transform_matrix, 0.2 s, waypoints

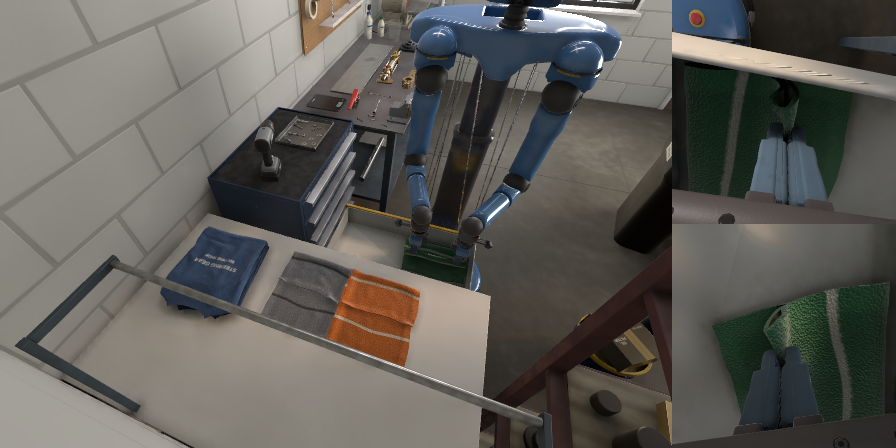R 383 -120 757, -3 0 -100, -100 0 3, 6. L 378 65 757, -3 0 -100, 100 0 -3, 5. Base. Camera 1331 -99 1902, -63 -25 -74, -36 93 -2
right matrix: 0.001 -1.000 -0.026 0.383 -1.000 -0.001 0.005 -0.120 -0.005 0.026 -1.000 0.757; gripper: 0.006
left matrix: 0.003 1.000 -0.030 0.378 1.000 -0.003 0.000 0.065 -0.001 -0.030 -1.000 0.757; gripper: 0.005
base: 0.000 0.000 0.000

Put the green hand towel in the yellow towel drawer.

right matrix: 0.001 -0.997 -0.071 0.397 -1.000 -0.001 0.004 -0.119 -0.004 0.071 -0.997 0.748; gripper: 0.007
left matrix: 0.003 0.997 -0.075 0.392 1.000 -0.003 -0.005 0.066 -0.005 -0.075 -0.997 0.748; gripper: 0.004
